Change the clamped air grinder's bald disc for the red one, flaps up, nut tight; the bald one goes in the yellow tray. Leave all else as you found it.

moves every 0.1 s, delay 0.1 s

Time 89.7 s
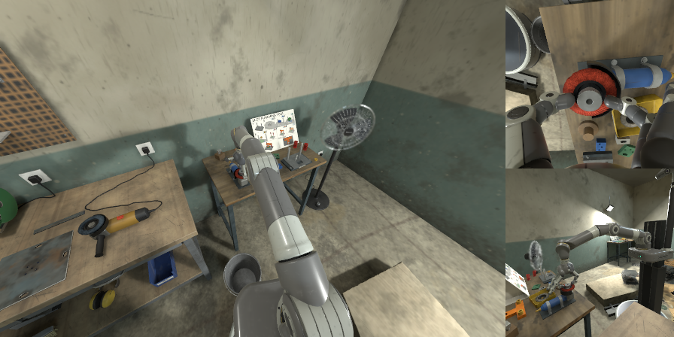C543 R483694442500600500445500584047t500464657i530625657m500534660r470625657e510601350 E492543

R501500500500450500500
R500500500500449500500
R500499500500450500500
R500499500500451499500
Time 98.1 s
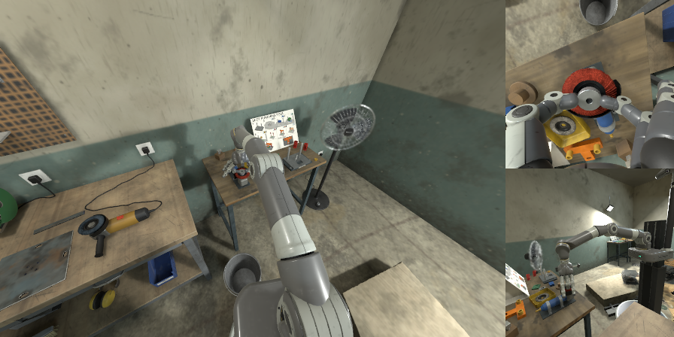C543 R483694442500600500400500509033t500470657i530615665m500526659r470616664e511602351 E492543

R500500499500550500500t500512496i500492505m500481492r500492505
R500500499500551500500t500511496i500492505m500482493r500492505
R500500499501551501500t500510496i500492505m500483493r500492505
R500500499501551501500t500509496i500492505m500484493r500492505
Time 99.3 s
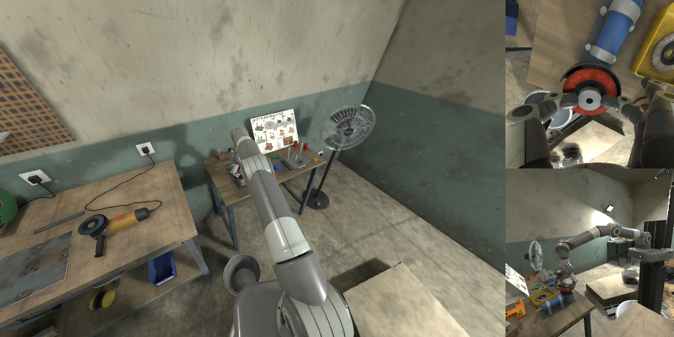C543 R483694442500600499577500564034t500470657i530596676m500527660r470595676e504603348 E492543

R499500500501551500500t500508497m500485494
R500500500500551500500
R500500500500550500500t500509497m500484494
R500500500500550500500
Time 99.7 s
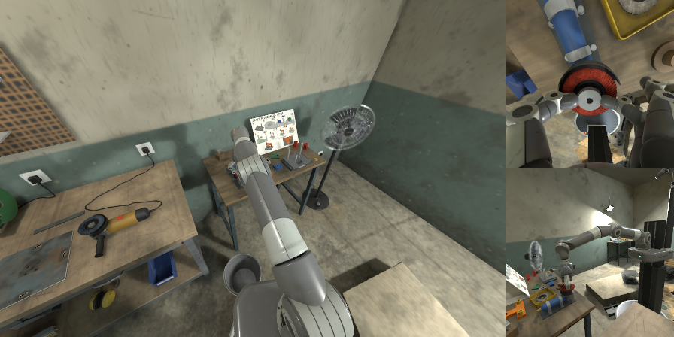C543 R483694442500600500600500491034t500470657i530595676m500527660r470594676e501603347 E492543

R500500500500551500500
R499500500500551500500
R500500500500551499500t500505499m500491497
R500500500500551499500t500501500m500499500
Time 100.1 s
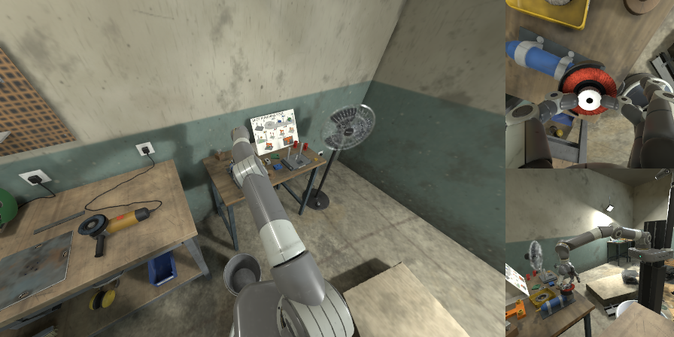C543 R483694442500600500564500423034t500470657i530595676m500527660r470594676e498605347 E492543

R500500500500541500500t500499500m500501500
R500501500500520500500t500497500m500502500
R501501500500505500500t500496500m500503500
Rt500494500i500507497m500506499r500507497
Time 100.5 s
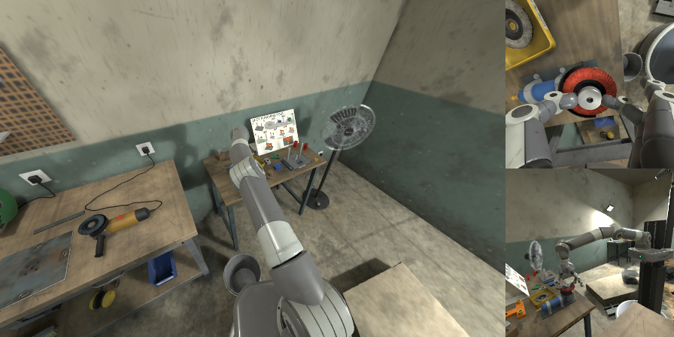C543 R483694442500600500521500402038t500468658i530595676m500529661r470594676e497606346 E492543

Ri500517491r500518490
Rt500497500i500517490m500503500r500520489
Rt500499500i500516490m500501500r500519488
R500500500500490500500i500515489r500514490
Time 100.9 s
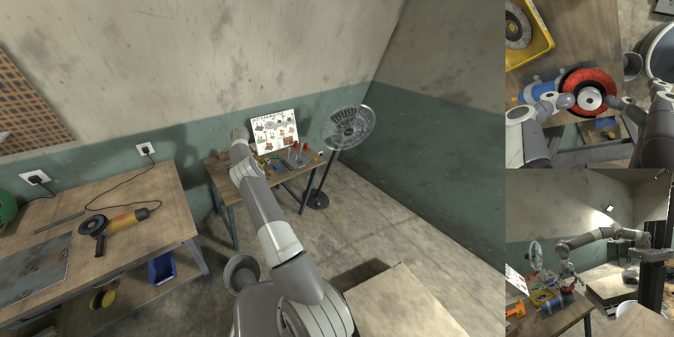C543 R483694442500600500521500402047t500464658i530610668m500534660r470611667e497606346 E492543

R500500500500470500500i500512491r500510492
R500500500500454500500i500507494
R500499500500449500500
R500499500500449500500r500502498
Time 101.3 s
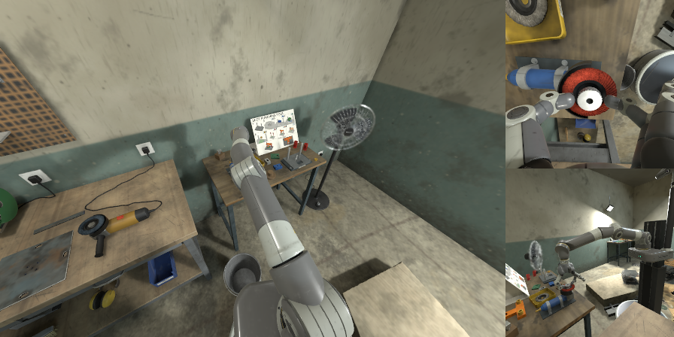C543 R483694442500600500566500425047t500463658i530623659m500534660r470623658e499605347 E492543

R500499500500449500500i500502498
R500500500500449500500i500503497
R500500500500450500500
R500500500500450500500
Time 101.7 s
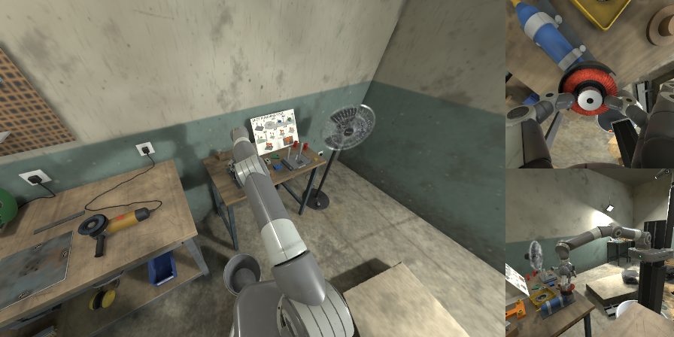C543 R483694442500600500600500495047t500463658i530622659m500534660r470625657e502603348 E492543

R501500500500449500500
R500500500500449500500
R500499500500450500500i500504496
R500499500499450500500
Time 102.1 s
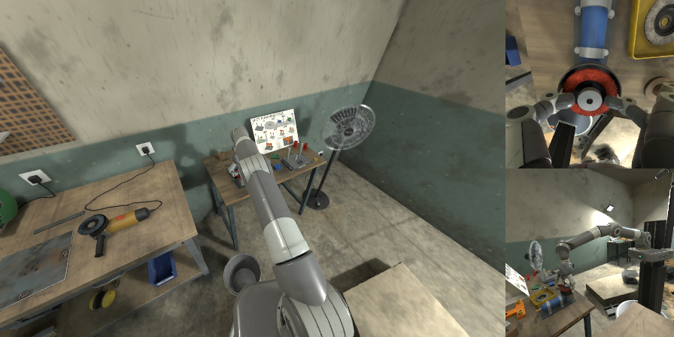C543 R483694442500600501574499567047t500463658i530622659m500534660r470625657e504602348 E492543

R500500499499449500500
R501501499500449500500
R500500500500450500500
R500499500500450500500
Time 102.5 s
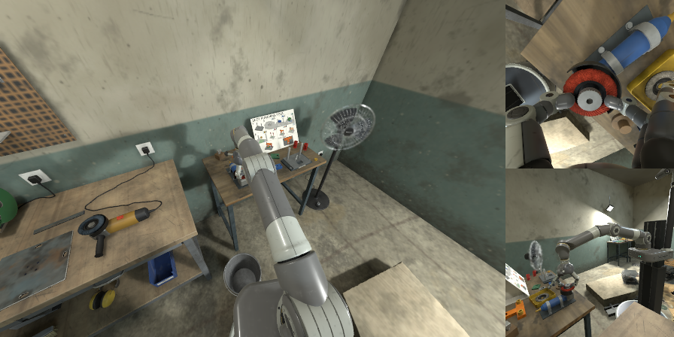C543 R483694442500600500505500600047t500463658i530622659m500534660r470625657e507602349 E492543

R500500500500450500500
R500500500500449500500
R500500500499449500500
R501500500499450500500
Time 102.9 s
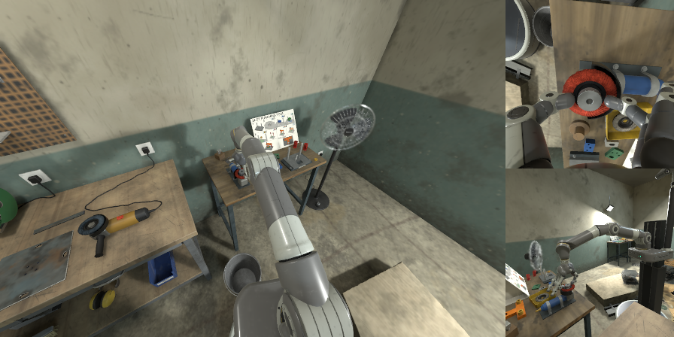C543 R483694442500600500432500574047t500463658i530622659m500534660r470625657e510602350 E492543

R500500500500450500500
R500500499500450500500
R500500500500451500500
R500500501500451500500
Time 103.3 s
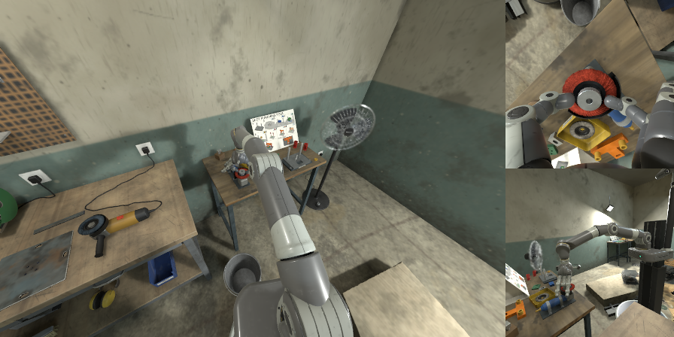C543 R483694442500600500400500505047t500463658i530622659m500534660r470625657e513602351 E492543

R500500500500452500500
R501500499500452500500t500504500i500502498m500495500
R500500500500452500500
R500500500500457500500m500495500
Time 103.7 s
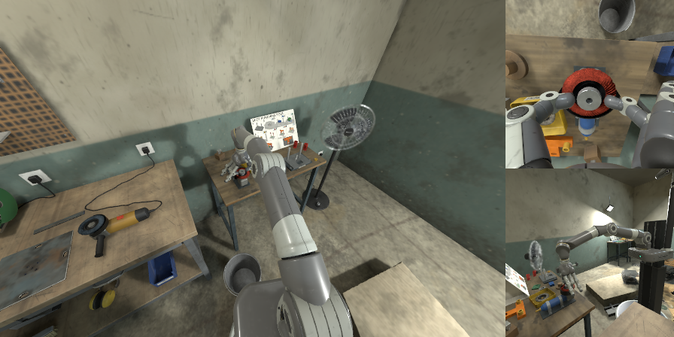C543 R483694442500600500424500435044t500465658i530622660m500532660r470625657e515602351 E492543

R500500500500475500500t500506500i500503497m500495500
R500499500500497500500t500506500m500495500
R500500500500522500500m500499500
R500500500500541500500t500503498i500503497m500493497r500498502
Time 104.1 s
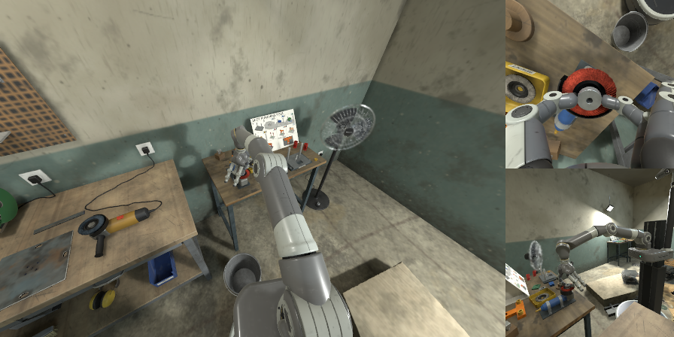C543 R483694442500600500442500419036t500469658i530621661m500528661r470625657e515602351 E492543

R500500500500548500500t500509496i500500499m500483492r500494505
R500500499500549500500t500514493i500496503m500474486r500493506
R500500500500549500500t500513494i500494505m500477488r500492506
R500499500500549500500i500494504m500478490r500492506
